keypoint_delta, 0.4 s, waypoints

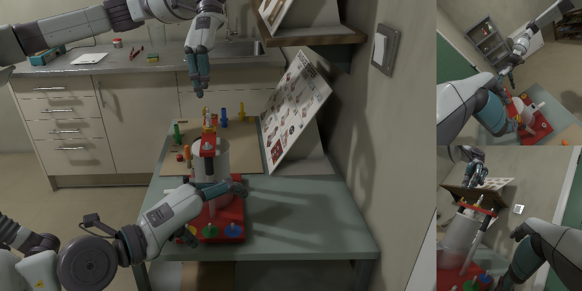R -34 445 481, 55 67 49, 64 -72 26, 119, tips 21 -14 152, 30 130 154, 6 130 154. L -56 271 759, 0 100 -5, 11 5 99, 24, tips 21 -27 154, 22 -89 155, 9 -55 93. Base. Camera 1419, -3 51 86, 100 6 0

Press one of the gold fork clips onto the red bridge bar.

R500500500t500500500i500500500m500500500 L503526492511499512491503507t500500500i500500500m500500500 B500500500
